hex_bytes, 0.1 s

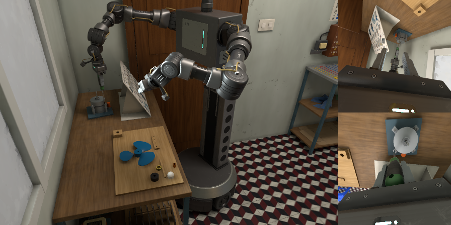R -430 616 1387, 0 100 0, -53 0 85, 33. L -126 515 1069, -45 62 64, -82 0 -57, 40. Base. Camera 842, -1 52 86, 100 2 0

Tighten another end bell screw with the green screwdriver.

80680280F8007FD8F6D24800800800800800800A20800800800
